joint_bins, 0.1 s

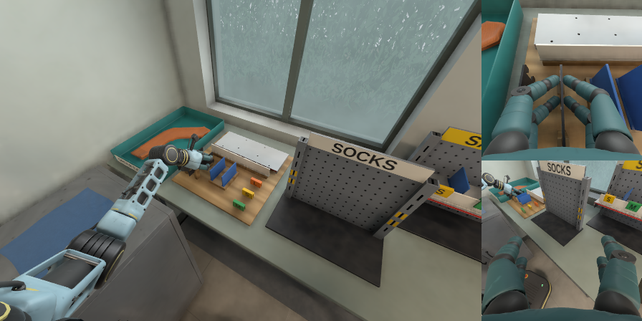R joints -44 1 96 138 -59 100 -140, 182 -402 267, 79 39 -48, 42 -90 -5, 112, tips 19 -66 131, 19 66 131, -19 66 131, -19 -66 131. L joints 30 23 -13 70 47 -53 65, 675 264 55, 67 -32 -67, -40 -92 3, 3, tips 19 9 132, 19 -10 131, -19 -10 131, -19 10 131. Torso joints 809. Base. Head 11 44. Camera 132 15 614, 71 14 -69, 19 -98 0

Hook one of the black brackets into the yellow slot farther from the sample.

128 128 128 128 128 128 128 255 128 128 128 128 128 128 128 128 128 128 128 128 128 128 128 128 128 128 128 0 128 128 128 128 129 128 128 129 128 128 127 128 128 128 128 128 128 128
